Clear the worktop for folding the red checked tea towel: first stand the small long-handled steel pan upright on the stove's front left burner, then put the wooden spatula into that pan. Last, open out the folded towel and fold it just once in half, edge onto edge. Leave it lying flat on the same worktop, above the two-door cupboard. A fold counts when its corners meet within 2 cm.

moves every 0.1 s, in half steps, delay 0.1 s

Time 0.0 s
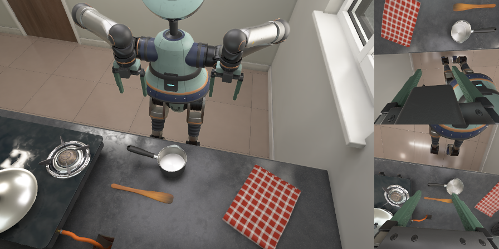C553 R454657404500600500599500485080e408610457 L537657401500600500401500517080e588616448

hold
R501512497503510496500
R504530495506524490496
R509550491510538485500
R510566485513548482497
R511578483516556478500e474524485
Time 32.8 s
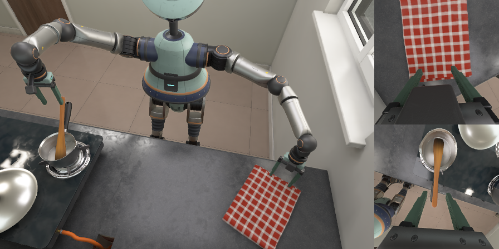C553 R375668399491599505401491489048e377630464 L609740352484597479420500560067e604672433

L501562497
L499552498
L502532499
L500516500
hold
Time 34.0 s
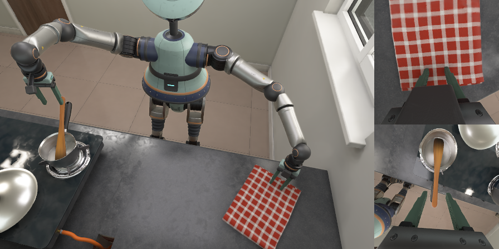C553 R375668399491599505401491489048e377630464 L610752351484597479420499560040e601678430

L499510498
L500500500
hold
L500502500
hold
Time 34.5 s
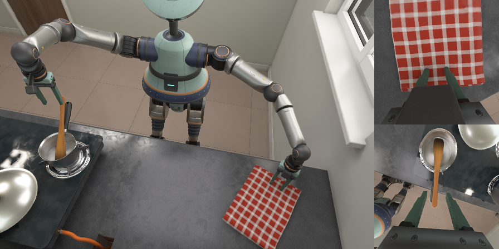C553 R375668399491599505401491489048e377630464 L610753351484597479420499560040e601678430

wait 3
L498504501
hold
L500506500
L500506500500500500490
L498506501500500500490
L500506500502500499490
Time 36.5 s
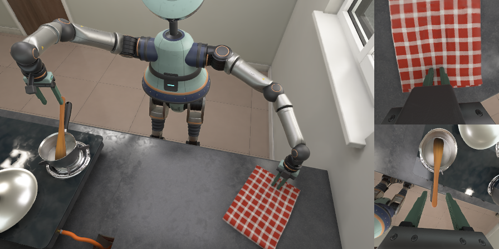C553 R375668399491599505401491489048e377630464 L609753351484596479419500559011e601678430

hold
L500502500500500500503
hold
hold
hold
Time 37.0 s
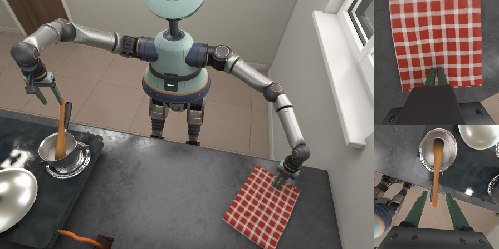C553 R375668399491599505401491489048e377630464 L609753350484597479419500559007e601678430

hold
L502496499500500500505
L502492499500500500521
L500492500
L500494500500500500519
hold
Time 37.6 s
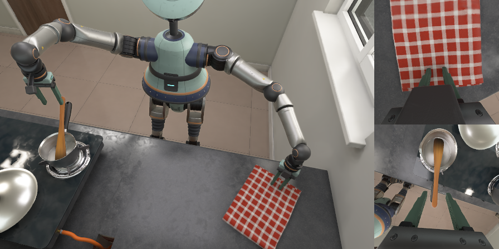C553 R375668399491599505401491489048e377630464 L610751351484597479419500559037e601677430

hold
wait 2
L500502500
L500506500
hold
hold
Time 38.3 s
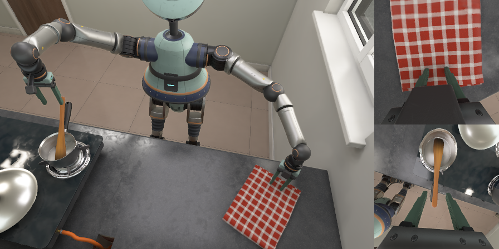C553 R375668399491599505401491489048e377630464 L610752350484597479419500559040e601678430

hold
L500502500
L500508500
L500510500
L500512500
L500500500
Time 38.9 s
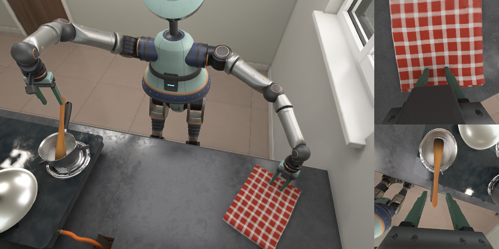C553 R375668399491599505401491489048e377630464 L610753350484596479419500559040e601678430

hold
hold
hold
hold
hold
L500502500
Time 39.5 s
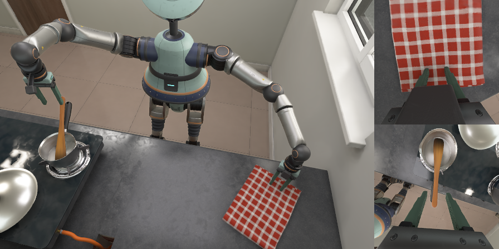C553 R375668399491599505401491489048e377630464 L610753350484597479419500559040e601678430

L497504499
L497506499
L499506498
L499508498500500500490
L497508499500500500490
L500508500500500500494
L500508500500500500503
L500510500502500499494
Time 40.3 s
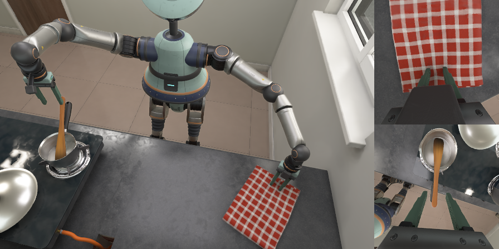C553 R375668399491599505401491489048e377630464 L609753350484596479419500559034e601678430

hold
hold
L503508501500500500500
L501508502500500500492
hold
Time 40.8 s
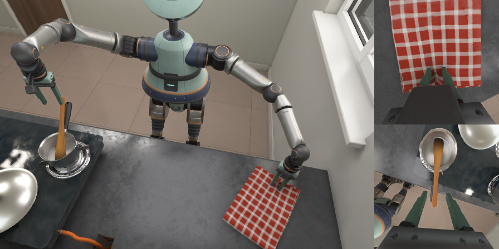C553 R375668399491599505401491489048e377630464 L609753350484596479419500559023e601678429

L500510500
hold
L501510502500500500493
hold
hold
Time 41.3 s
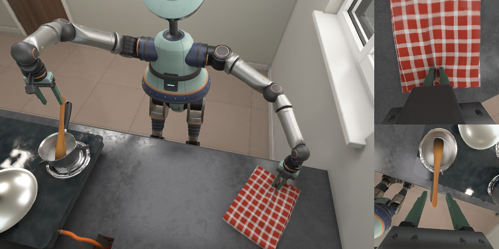C553 R375668399491599505401491489048e377630464 L609753350484596478419500559014e601678430

L503510501
L503510501502500499494
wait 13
L501510502
hold
hold
hold
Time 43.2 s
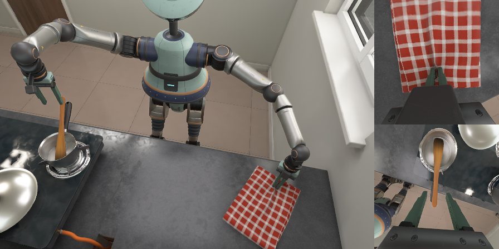C553 R375668399491599505401491489048e377630464 L609753350484596478419500559007e601679430

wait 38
R527500495496496497500 L495484503498502501500
R556500490493490495500 L488454502493504504500
R583498490492486493500 L484420500489504508495
R596498489489482492500 L479400500487504509500
R606500486488480490500 L475392500486506508500
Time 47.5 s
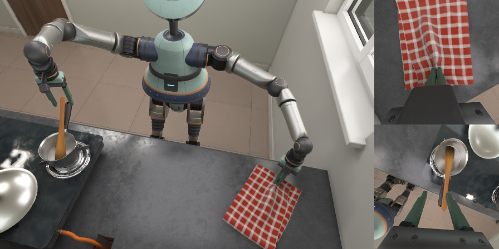C553 R391668397495600498402495479048e377629465 L606737350479594472421501561003e607673437

R608500486487480489500e512488496 L473390501484506508500
R608506486487480489500 L470390503482506509500
R605512489487482489503 L465392503482506509500
R600528492488484490500 L455394501482506509500
R590544495489484492500 L448398500481504510500
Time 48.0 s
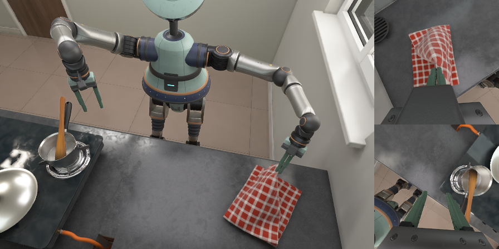C553 R420671394505599487407500463051e380627462 L596707351471586458424505565003e612668446

R581562500491484491500 L445398502481504510500
R576574502491486491500e499514485 L443396503481506510500
R572578503492486493500e504512482 L441398504479506511500
R572580503492486493500 L441400504478504510500
R574580503492486493500 L440400502480504509500
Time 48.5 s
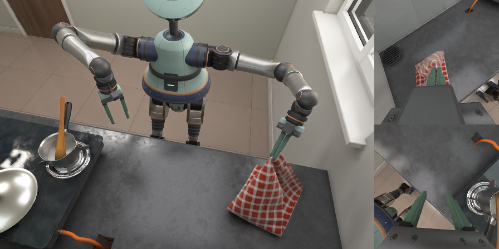C553 R441691394514597480413502450051e381631456 L581679353461573444426512566003e614665450

R574580503490484494500 L436402503481506508500e494484489
R573580504490484494500 L432406504483506507500e492480486
R574580506492484493500 L428408505483508507500e490480481
R574580503494484492500 L426410506483508507500e487480475
R573580502495484491503 L425410504483508507500e483476473
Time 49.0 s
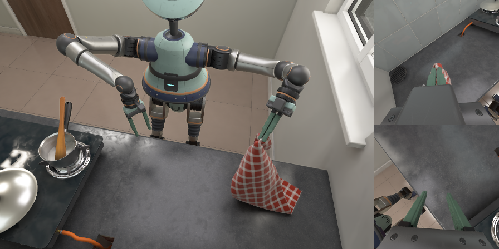C553 R462713395523594475422503438051e388637445 L562654354453561436429518568003e611660445

R572578503495484491500 L425410504483508507500e480472470
R568574504497484490500 L426408506485506506500e476470468
R556562504498486492500 L426408506484506504500e473468467
R542546502499490494500 L426410506484508504500e469464467
R523526501 L422410507484508504500e464460467
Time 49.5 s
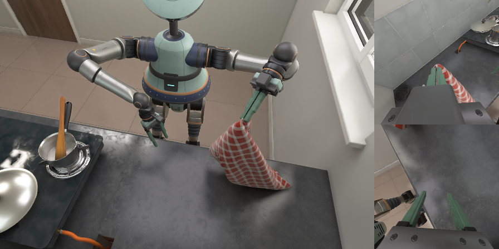C553 R478731396533592477431507428054e398646434 L542629356446549431433525570003e604651436

L424412506484506504500e461458469
R500500500 L424412506484506504500e457456471
L426412506484508504500e453454471
L426412506483508502500e448452475
L424412506485506501500e444450480
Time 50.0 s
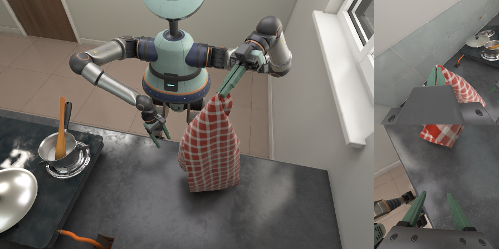C553 R479732396533591477431507428054e399647433 L521605358440537429437533570003e591638428

L424410506484506504500e439448483
L429410506484506504500
L435410505484504504500
L439410505485502506500
L450424504488502507500
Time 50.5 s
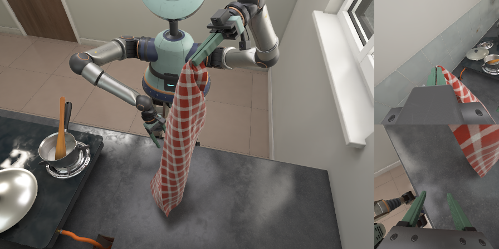C553 R479732396533591477431507428054e399647433 L502580360436526428439540568003e573624425

L463440504489502506500
L482468500
L496490500
hold
hold
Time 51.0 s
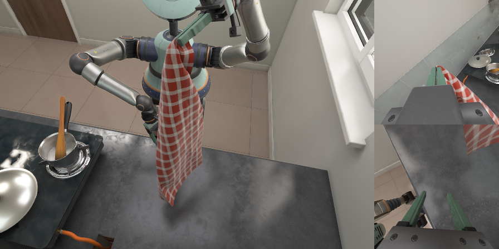C553 R479732396533591477431507428054e398647433 L497572360435521427438541567003e566620426

hold
hold
hold
hold
hold
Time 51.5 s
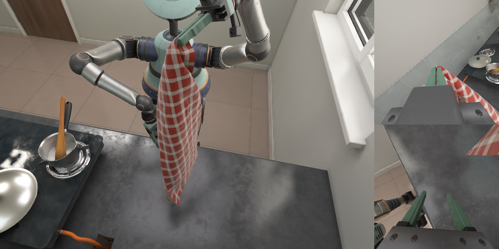C553 R479732396533591477431507428054e398647433 L497572360435521427438541567003e567620426

hold
hold
hold
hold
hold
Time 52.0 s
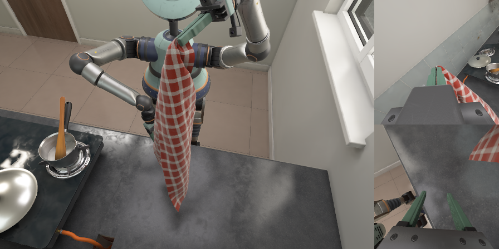C553 R479732396533591477431507428054e398647433 L497572360435521427438541567003e567620426

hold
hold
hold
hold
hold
